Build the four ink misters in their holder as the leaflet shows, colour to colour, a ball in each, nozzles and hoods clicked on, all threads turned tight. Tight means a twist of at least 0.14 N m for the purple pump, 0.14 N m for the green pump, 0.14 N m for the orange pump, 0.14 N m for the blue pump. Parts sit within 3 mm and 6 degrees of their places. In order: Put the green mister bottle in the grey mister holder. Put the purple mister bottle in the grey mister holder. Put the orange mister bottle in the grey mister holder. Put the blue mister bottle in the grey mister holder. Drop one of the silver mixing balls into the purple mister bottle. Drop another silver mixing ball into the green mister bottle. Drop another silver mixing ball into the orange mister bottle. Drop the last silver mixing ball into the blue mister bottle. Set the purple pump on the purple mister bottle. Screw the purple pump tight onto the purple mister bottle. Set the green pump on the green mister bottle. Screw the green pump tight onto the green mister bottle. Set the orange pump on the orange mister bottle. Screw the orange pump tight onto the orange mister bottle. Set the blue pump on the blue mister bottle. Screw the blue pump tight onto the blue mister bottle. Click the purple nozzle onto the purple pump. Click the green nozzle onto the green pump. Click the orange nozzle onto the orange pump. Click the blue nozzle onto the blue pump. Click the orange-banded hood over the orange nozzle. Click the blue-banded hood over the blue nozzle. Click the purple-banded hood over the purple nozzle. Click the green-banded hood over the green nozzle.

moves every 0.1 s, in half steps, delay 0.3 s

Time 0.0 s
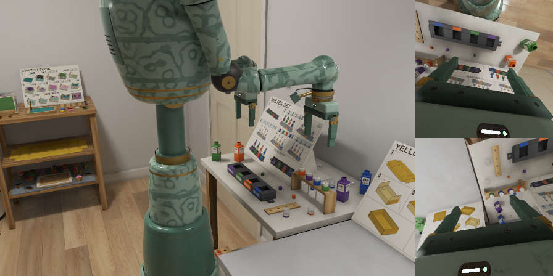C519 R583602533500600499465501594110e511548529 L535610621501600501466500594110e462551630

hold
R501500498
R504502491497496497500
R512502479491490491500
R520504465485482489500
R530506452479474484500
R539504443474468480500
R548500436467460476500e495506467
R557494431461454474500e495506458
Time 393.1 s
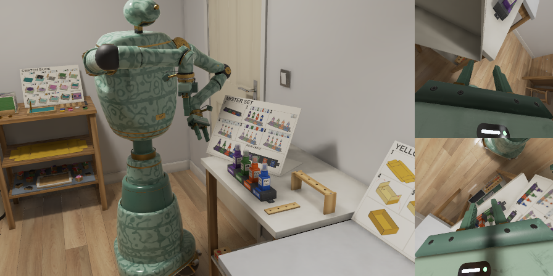C519 R476601616500600500512500599033e414538580 L494651694532556424433456440044e517587785

L529460516482482489500
L519476509490488493500
L511484505492492496500
L510486503495494496500
L514494495496496498500
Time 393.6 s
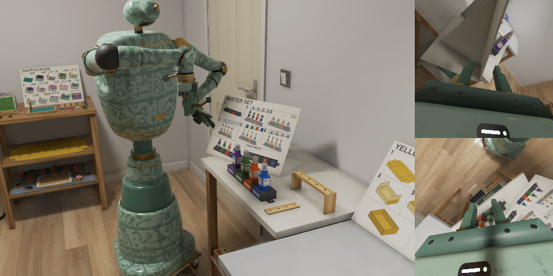C519 R476601616500600500512500599033e414538580 L503638700554532422440451437044e514584791

L522504479
L527512466
L529514462
L524512468
L518508477
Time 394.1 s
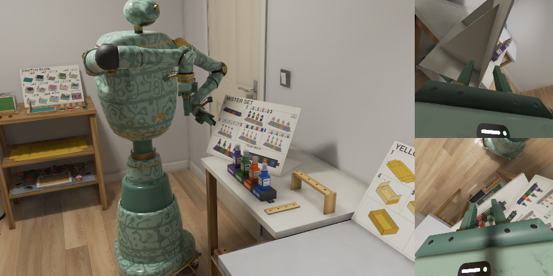C519 R476601616500600500512500599033e414538580 L507638696556530423440450437044e515586789

L512504486
hold
hold
hold
hold
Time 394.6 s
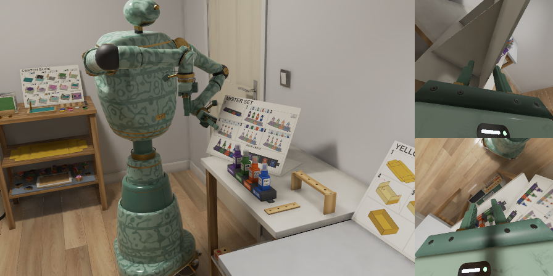C519 R476601616500600500512500599033e414538580 L512640691556530423440450437044e516588785

hold
L498500501
hold
L498500501
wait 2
L498500501500500500460
L498500501500500500460
L499500498500500500461
L500502500
R500500500
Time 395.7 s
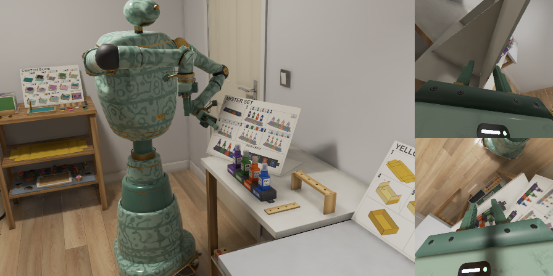C519 R476601616500600500512500599033e414538580 L511640691556530423440450437009e516588785

hold
L504502502
L508500501502500499500
L516500501502502499500
L524500500502504499500
L534500500502508499500
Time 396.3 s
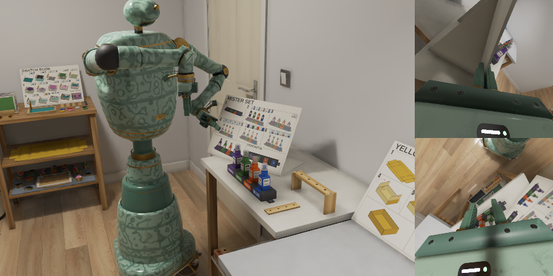C519 R476601616500600500512500599033e414538580 L512640691556529422440449438003e516588786

L542500499503510500500
L549500499503510500500
L556500499502512499500
L563500499502514499500
L566500496502514499500
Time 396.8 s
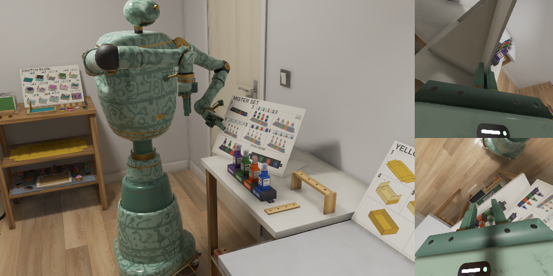C519 R476601616500600500512500599033e414538580 L521640690548529417434450444003e519580788

L568498495502512499500
L570498494500512500500e513482493
L567498493499512498500e513488488
L566498492500512497500
L561498493500512497500
